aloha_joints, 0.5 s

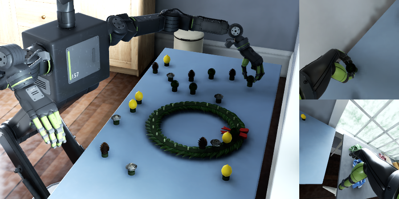R joints 76 89 -39 115 -91 91 -154, 381 -410 1076, 0 0 -100, 100 0 0, 96, tips 15 -12 123, 21 106 124, 4 106 125, -13 107 122, -28 104 102. L joints 49 82 -52 56 106 -51 -30, 450 675 840, 1 -1 -100, -100 -8 -1, 28, tips 15 -26 124, 24 -68 125, 6 -69 125, -10 -40 62, -21 -40 56. Torso joints 337. Base. Camera 1235 -1046 1775, -54 68 -50, 78 63 2
[0.858, 1.426, -0.913, 0.973, 1.845, -0.894, -0.532, 0.29, 0.015, -0.026, 0.124, 0.024, -0.068, 0.125, 0.006, -0.069, 0.125, -0.010, -0.040, 0.062, -0.021, -0.040, 0.056, 1.326, 1.552, -0.673, 2.013, -1.580, 1.585, -2.688, 1.00, 0.015, -0.012, 0.123, 0.021, 0.106, 0.124, 0.004, 0.106, 0.125, -0.013, 0.107, 0.122, -0.028, 0.104, 0.102, 0.337, 0.000, 0.000, 0.000]

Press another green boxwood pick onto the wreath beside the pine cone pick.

[0.880, 1.435, -0.903, 0.982, 1.824, -0.923, -0.517, 0.14, 0.018, -0.049, 0.117, 0.023, -0.056, 0.122, 0.006, -0.058, 0.121, -0.010, -0.041, 0.057, -0.021, -0.041, 0.052, 1.326, 1.552, -0.673, 2.013, -1.581, 1.586, -2.688, 1.00, 0.015, -0.012, 0.123, 0.021, 0.106, 0.124, 0.004, 0.106, 0.125, -0.013, 0.107, 0.122, -0.028, 0.104, 0.102, 0.337, 0.000, 0.000, 0.000]
